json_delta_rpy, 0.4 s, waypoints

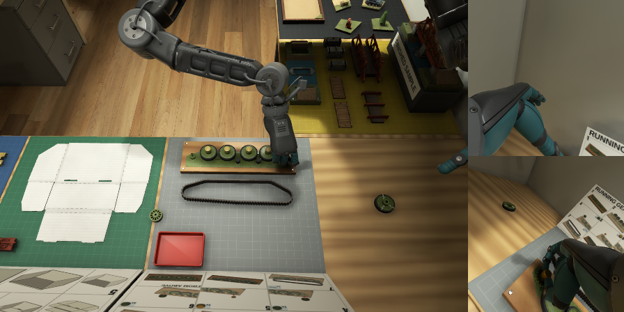R 498 -61 35, 0 -1 -100, 97 25 0, 1, tips 11 35 107, 25 57 108, 7 45 70, -11 42 62. L 751 164 371, 59 -51 -63, -73 -67 -15, 96, tips 15 12 123, 21 -106 124, 4 -106 125, -13 -107 122. Base. Camera 926 -165 748, -52 -3 -86, -2 100 -2

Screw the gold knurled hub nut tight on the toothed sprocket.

{"right": {"position": {"x": -0.3, "y": 0.2, "z": 0.7}, "rotation": {"roll": 0.0, "pitch": 0.1, "yaw": 0.0}, "grip": 0.00, "thumb": {"thumb_x": 9.3, "thumb_y": 6.3, "thumb_z": -3.8}, "index": {"index_x": -4.7, "index_y": -4.7, "index_z": -2.9}, "middle": {"middle_x": 0.0, "middle_y": 0.0, "middle_z": 0.1}, "ring": {"ring_x": 0.0, "ring_y": -0.1, "ring_z": -1.4}}, "left": {"position": {"x": -0.9, "y": 0.1, "z": -0.6}}, "base": {"forward": -0.1, "left": 0.0, "turn_left": 0.0}}
